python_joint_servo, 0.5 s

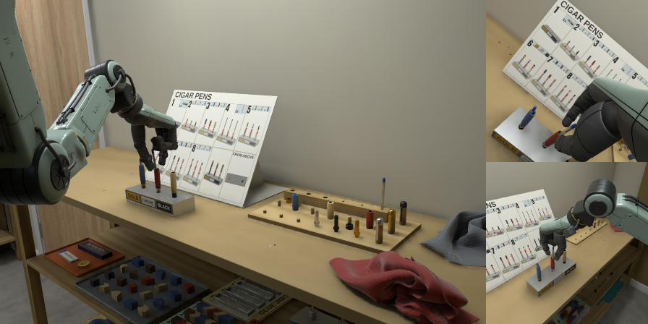R joints -57 8 108 -19 -80 28, 422 434 121, 6 5 -100, 89 45 8, 9, tips 19 37 149, 21 76 150, 8 53 83, -13 49 77. Torso joints 766. Camera 134 -702 414, 41 88 -26, 90 -43 -4
arm.servo_j([-0.998, 0.142, 1.888, -0.339, -1.388, 0.490])
arm.gripper.move(0.009)
arm.move_thumb(0.019, 0.037, 0.149)
arm.move_index(0.021, 0.076, 0.150)
arm.move_middle(0.008, 0.053, 0.083)
arm.move_ring(-0.013, 0.049, 0.077)
torso.move(0.766)

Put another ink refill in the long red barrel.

arm.servo_j([-0.998, 0.170, 1.943, -0.335, -1.466, 0.462])
arm.gripper.move(0.008)
arm.move_thumb(0.019, 0.036, 0.149)
arm.move_middle(0.007, 0.052, 0.090)
arm.move_ring(-0.013, 0.048, 0.080)
